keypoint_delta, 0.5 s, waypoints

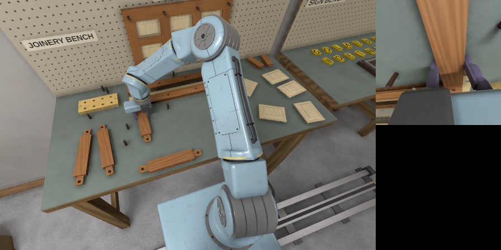R -182 621 516, 0 100 -1, -95 0 -31, 41. Base. Camera 634, 0 80 59, 100 0 0

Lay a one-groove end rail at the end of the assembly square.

R500500499513500507485500497 B500500500
